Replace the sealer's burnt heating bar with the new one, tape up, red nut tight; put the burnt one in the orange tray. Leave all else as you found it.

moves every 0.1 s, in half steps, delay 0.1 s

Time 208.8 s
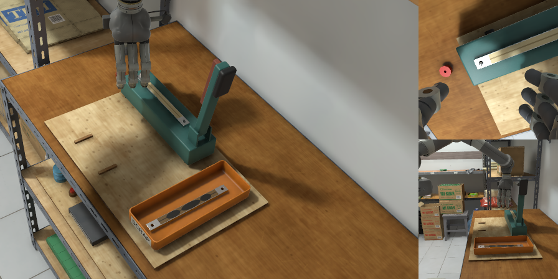C546 R474740541500600500534500406104t500430676i530558678m500558678r470558678e399620503

R490500536500442500500t500510500i500488500m500488500r500488500e513500500
R491500535501442502500t500511500i500488500m500488500r500488500e513502500
R491500533501440502500t500511500i500488500m500488500r500488500e516502498
R491500533500440500500t500511500i500488500m500488500r500488500e516498496
R489502534500440500500t500510500i500488500m500489500r500488500
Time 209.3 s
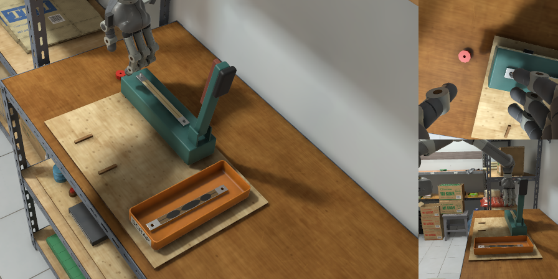C546 R472740551500600500581500441073t500444676i530540678m500540678r470540678e403620502

R489504534500442500500t500512500i500495500m500495500r500495500
R492508531500442500500t500512500i500495500m500495500r500495500
R493510528503440501500t500512500r500498500
R494514524503440501500t500512500i500498500m500498500
R493518522500440500500t500504499i500497499m500497499r500497499
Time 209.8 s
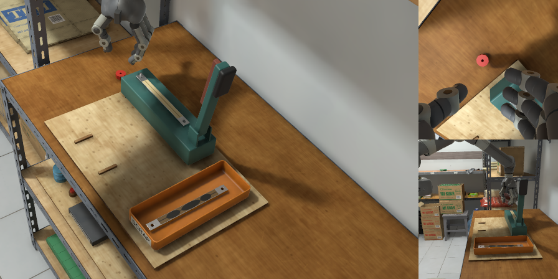C546 R469743560500600500600500496048t500460676i530531678m500531678r470531678e409622502

R494526519500442500500t500515496i500491498m500491498r500491498
R495532515500442500500t500503500i500499500m500499500r500499500
R499536509500444500500t500513497i500495499m500495499r500495499
R498538505502448499500t500498502i500505501m500505501r500505501
R499532503502460499500
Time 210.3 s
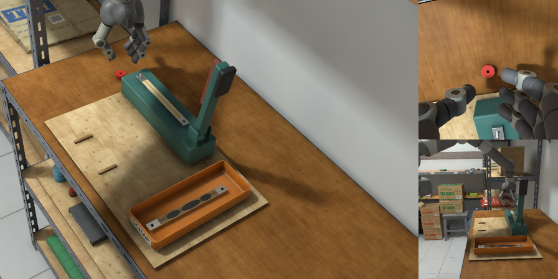C546 R468751564500600499587500550031t500472674i530526677m500526677r470526677e415626503

R500524500500474500500
R501512497500486500500
hold
hold
hold
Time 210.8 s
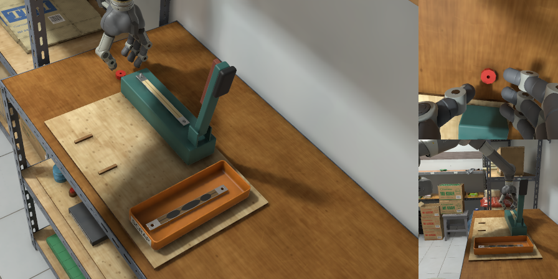C546 R468755564500600500576500565039t500468676i530530678m500530678r470530678e417628503

R498520505500508500500
R494538506500514500500
R494546506500512500500
R497544503500508500500
R498534501
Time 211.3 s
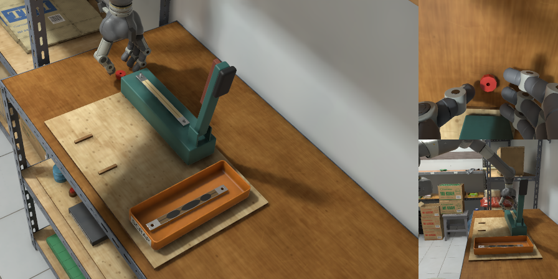C546 R467763565500600500581500558039t500468676i530530678m500530678r470530678e417635506

R500522500
hold
R500502500
hold
hold
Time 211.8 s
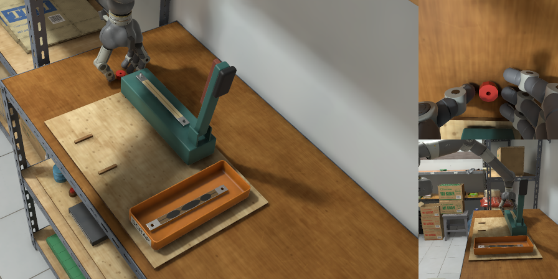C546 R467768565500600500582500558039t500468676i530530678m500530678r470530678e417637506

Rt500505500i500496500m500496500r500496500
Ri500490500m500490500r500490500
Rt500505500i500495500m500496500r500495500
Rt500505500i500495500m500495500r500495500
Rt500501500i500501500m500499500r500501500
Rt500514495i500493498m500492498r500493498
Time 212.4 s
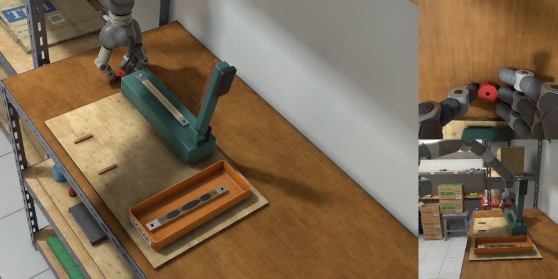C546 R467768565500600500582500558028t500473676i530523678m500524678r470523678e417637506

Rt500527488i500486495m500485495r500486495
Rt500535482i500481493m500479492r500481493
Rt500528486i500488495r500488495
R500494500t500519492i500494499m500470490r500494499
R500484500500496500500t500510497i500501502m500473493r500501502
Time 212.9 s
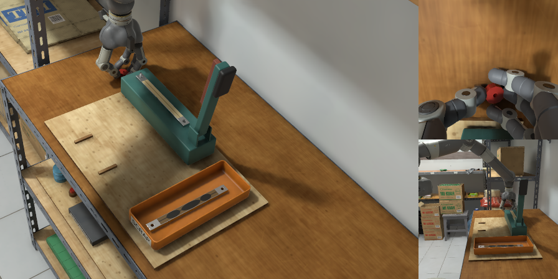C546 R467767565500600500582500558023t500488671i530506672m500533680r470506672e417637506

R500464500500478500500t500504500i500505503m500476494r500505503
R501442497500454500500t500500501i500507503m500479495r500507503e501458485
R502418499500430500500t500497501i500509503m500483495r500508503
R501406497500412500500t500496501i500508503m500487496r500508503
R511418490500402500500i500506502m500489497
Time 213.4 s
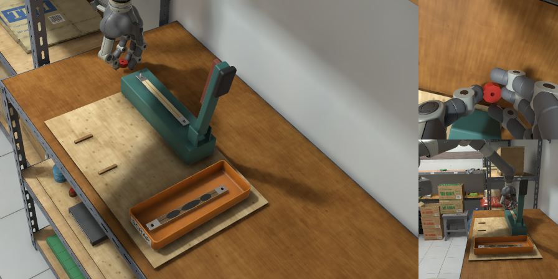C546 R467752565501600500550499586025t500479675i530514676m500527679r470514676e418623500

R518442479498396501500
R523466475498396501500t500505499i500501500m500489497r500501500
R525480474498398501500t500510497i500497499m500488496r500498499
R526490471498398501500t500512496r500497499
R529496468498398501500t500511496
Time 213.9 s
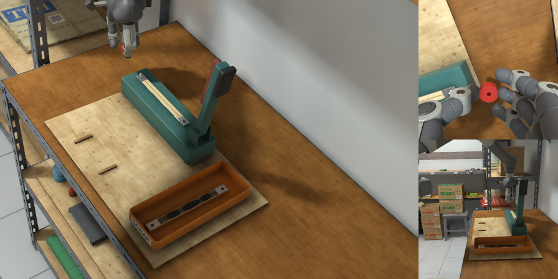C546 R472740559501600500455500589025t500476676i530517677m500524678r470517677e430614490

R531500468498398501500t500509497
R531500468500398500500t500507498m500489497e540492469
R525506470501406502500t500506498i500501500r500501500
R522510473500416500500t500505499
R517510481500446500500
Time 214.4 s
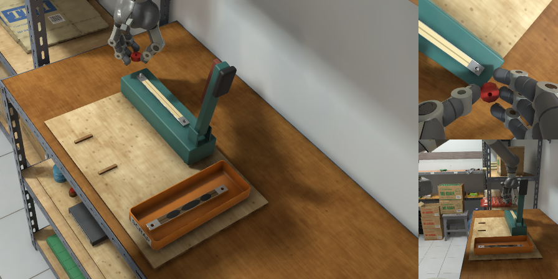C546 R480740550500600500401500515025t500477675i530516676m500525679r470515676e441612481

R506504494500480500500m500488497
hold
Rt500504499i500501501m500490497r500502501
Rt500502499i500503501m500494498r500503501
R504502492500500500500
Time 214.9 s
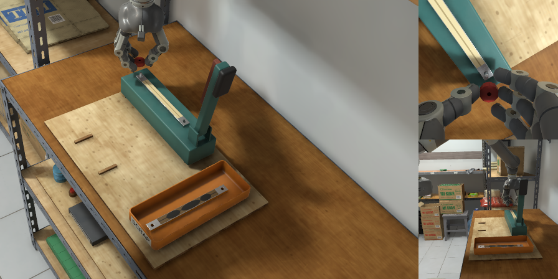C546 R481741549500600500400500498025t500476676i530517677m500524679r470517677e443612480

R504504482m500493498
R505506479
R503508484t500505498i500499500m500492498
R502510493t500506498r500499500
R501508497
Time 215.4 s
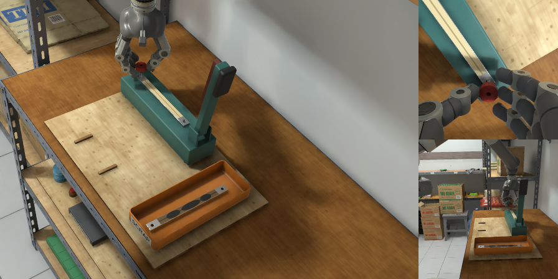C546 R483743545500600500400500498026t500475676i530518677m500524679r470519677e444612479

R500506500
R500506500
R500506500
R500506500
R500504500
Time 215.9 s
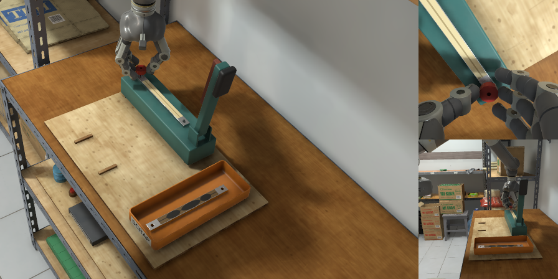C546 R483745545500600500400500498026t500475676i530518677m500524679r470518677e444613479

hold
hold
R500502500m500491498
R500506500500504500500t500507498i500499500m500491497r500499500
R499508503500508500500
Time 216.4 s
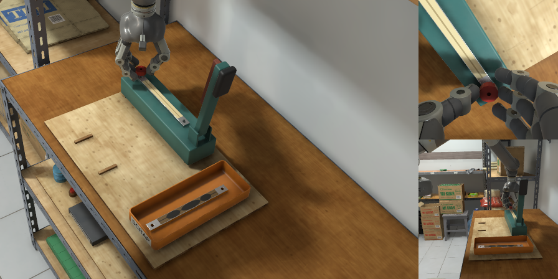C546 R483746545500600500400500498026t500475676i530518677m500524679r470518677e444613479

R499506503500514500500
R498504501500530500500
R499502503500550500500t500508498m500490497
R499500503500576500500t500509497i500499499m500489497r500499499
R498500501500598500500t500510497i500498499r500498499
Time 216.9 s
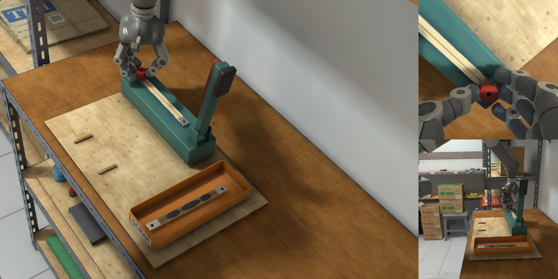C546 R483747545500600500405500531025t500476676i530517677m500524678r470517677e441614482

R498500501500606500500t500511496m500488496
R499500503500606500500t500513496i500498499m500487496r500498499e461502527
R499500503500606500500i500498499r500498499
R499500503499606498500
R501502502499606498500i500499500r500499500
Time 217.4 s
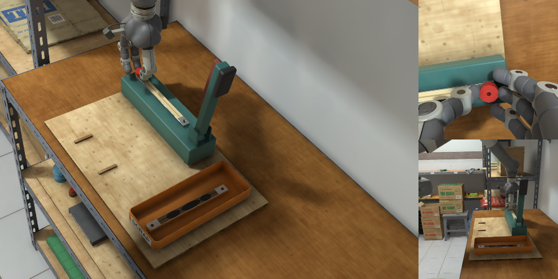C546 R482747545500600500476500597025t500476676i530514676m500524678r470514676e432614489

R501502502500606500500
R501500502500606500500
R501500502500606500500t500511496m500488496
R500500500500606500500t500510497i500501501m500489497r500501501
R500502500500606500500t500509497
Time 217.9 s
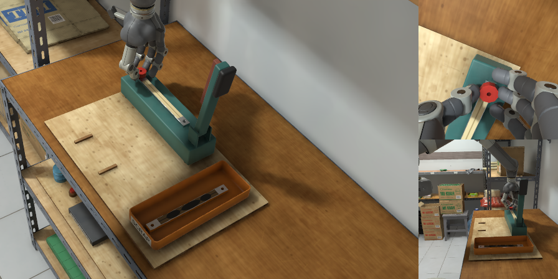C546 R482747545500600500571500570025t500476676i530514676m500524678r470514676e423617495

R500502500500606500500e459520528
R500500500500608500500t500507498i500501500m500490497r500501500
R500502500498606501500i500501500r500501500
R500500500498606501500t500506498i500502500m500490497r500502500
R500500500500606500500
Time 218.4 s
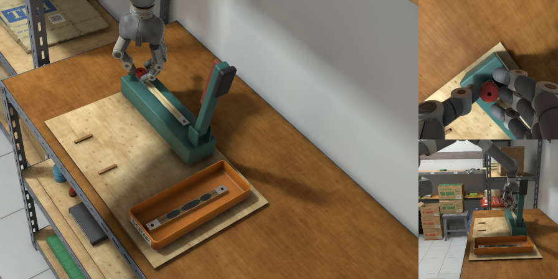C546 R482747545500600500597500474025t500476676i530515677m500525679r470515677e412623502

R500502500500606500500m500489497
R500500500500606500500t500508498i500499500m500488497r500499500
R500502500500606500500t500509497m500487496
R500502500500606500500t500510497i500498500r500498500
R500500500500606500500e464542519
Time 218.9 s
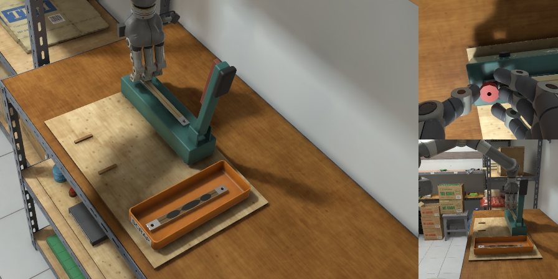C546 R482747545500600500527500404025t500476676i530516677m500525679r470516677e404632507

R500502500500606500500t500508498m500488497
R498502501500606500500t500507498i500501500m500489497r500501500
R498500501500606500500t500505498m500490497
R498502501500598500500t500504499i500502501m500491498r500502501
R498502501500560500500t500503499i500502501m500492498r500502501
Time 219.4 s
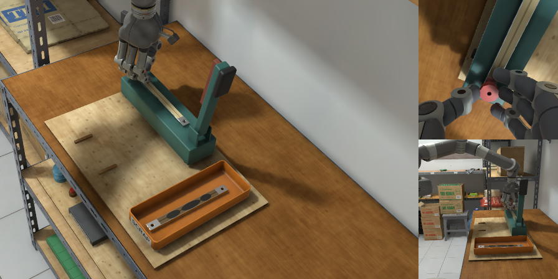C546 R483747545500600500432500427025t500476676i530516677m500525679r470516677e397643511

R498500501500520500500t500504499m500491498
Rm500492498
Rt500504499i500501500m500493498r500501500
Rt500503499m500495499
R500502500500498500500t500501500m500498500
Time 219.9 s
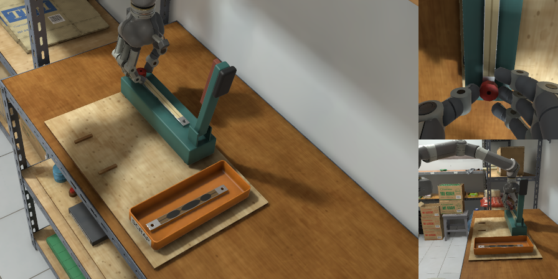C546 R482747545500600500420500440025t500476676i530518677m500524679r470517678e396644511

R500502500500494500500t500499500m500501500
R500502500500486500500t500498500i500502500m500502500r500502500
R500502500500476500500t500496500i500503500m500503500r500503500
R500500500500452500500t500496500i500505500m500504500r500505500
R499500498500428500500t500494499i500510500m500506499r500510500
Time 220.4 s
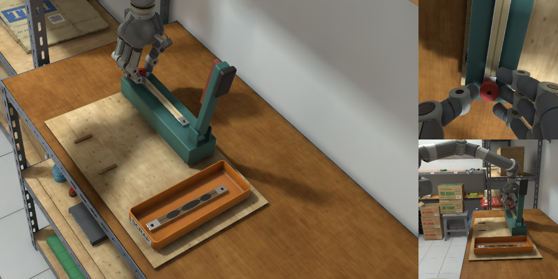C546 R482748545500600500436500424032t500472677i530520677m500527679r470520678e397641511

R497498499500410500500m500503499
R496498499500396500500m500501499e517464488
R495498498500392500500t500499500
R494500496500392500500m500499500
R495500493500392500500
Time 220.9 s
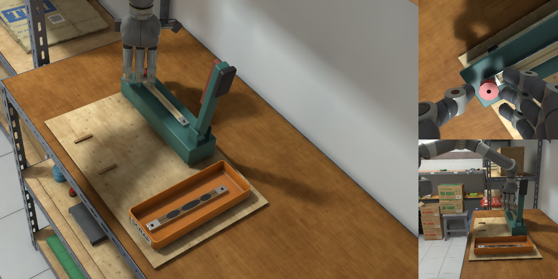C546 R481747545500600500528500404039t500468676i530529678m500530678r470529678e403631507

R498500490500392500500
R501498491500392500500
R503498490500392500500
R505500492500390500500
R509500495500388500500
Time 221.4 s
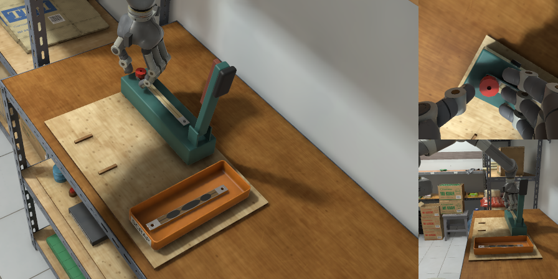C546 R481747542500600500597500477038t500468676i530529678m500530678r470529678e413620500

R511500500498386501500e541484479
R511500502498386501500e539488479
R510500503500386500500e542488476
R508498505501386502500e542490476
R507498508500386500500
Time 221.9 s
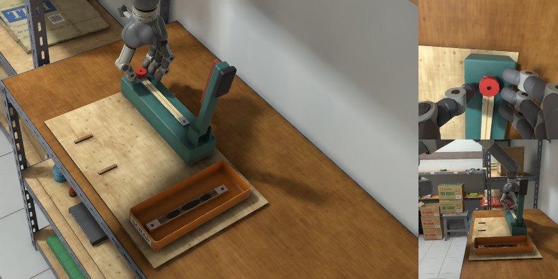C546 R484747543500600500563500578038t500468676i530529678m500530678r470529678e425616494

R505500509500386500500
R503500509500388500500
R502500510500388500500
R498500511500386500500
R495500510500386500500
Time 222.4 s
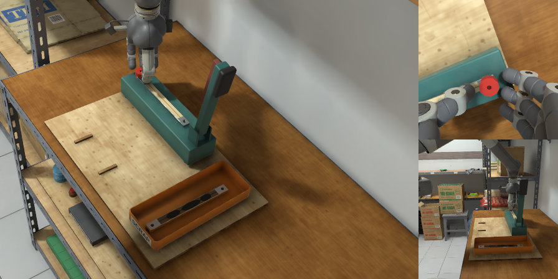C546 R485747546500600500458500591038t500468676i530529678m500530678r470529678e436615487

R495500508500386500500
R492500507500386500500
R491500503500388500500e524502485
R490500502498388501500
R492500501500416500500
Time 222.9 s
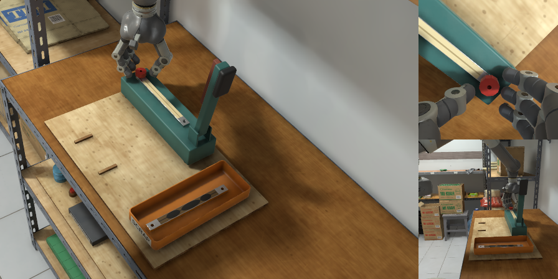C546 R483747548500600500400500503038t500468676i530529678m500530678r470529678e443616482

R496500501501464502500
hold
hold
Rt500501500m500499500
R502500499500504500500t500509500i500492501m500491500r500492501
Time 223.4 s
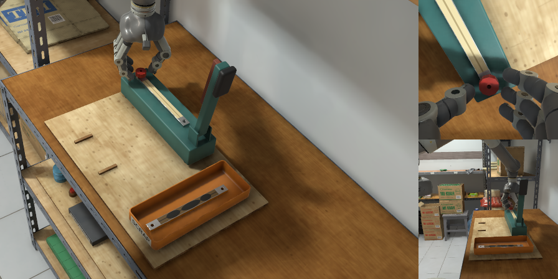C546 R482747548500600500401500487038t500468676i530529678m500529678r470529678e445616481

Rt500504499i500499500m500498499r500499500
R500500500500506500500t500516495i500492498m500492498r500492498
R500500500500510500500t500505500i500495500m500495500r500495500
R502500499500514500500i500496501m500497501r500496501
R502500499500518500500t500495502i500498501m500502501r500498501
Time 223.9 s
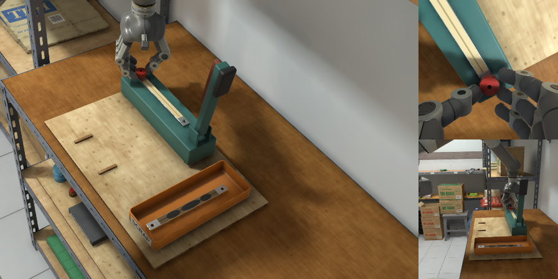C546 R482747548500600500400500496021t500478675i530521678m500522678r470521678e444616481

R504500499500532500500t500503499m500498499
R506500498500552500500t500513495i500494497m500492497r500494497
R508500497500576500500t500523491i500488496m500486496r500488496
R507500495499596498500t500527488i500486495m500483495r500486495
R505498492500606500500t500527487i500487496m500481494r500489496
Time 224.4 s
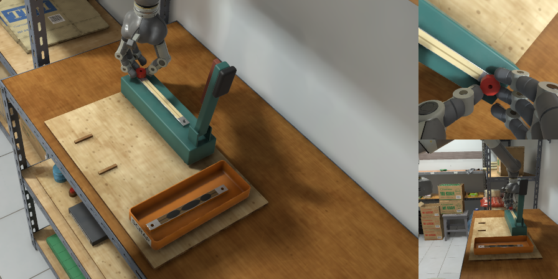C546 R485748547500600500415500553017t500482674i530517676m500522678r470511675e441616484

R501498491500608500500i500487495m500480493
R499498492500608500500t500524488r500497499e462498524
R497498491500608500500t500519491i500489496m500482494r500501501
R495498491500608500500t500516493i500491497m500484495r500503502
R494498494500608500500t500514495i500492498m500486496r500505503
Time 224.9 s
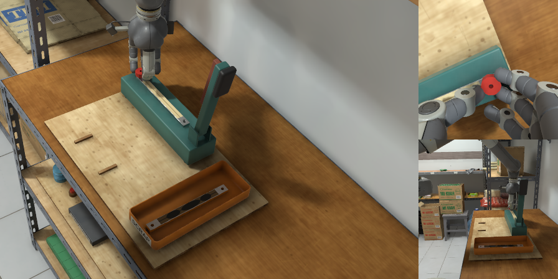C546 R486748544500600501504499600016t500483674i530517677m500521678r470506673e432615489

R492498495498608501500t500512495i500493498m500487496
R490500497498608501500t500511495i500494498m500488496r500504501
R489500498500608500500t500509497i500496499m500491497r500504501
R489500500500606500500t500508497i500498499m500492497r500504501
R488500502500606500500t500507497e451516529
